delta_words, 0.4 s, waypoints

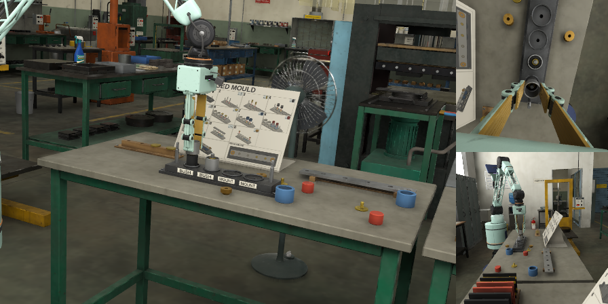R -82 372 1675, 0 100 0, -44 0 -90, 43. Base. Camera 481, 2 23 97, 100 -8 0

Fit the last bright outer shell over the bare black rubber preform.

R down 9 tipaway 0 close 8
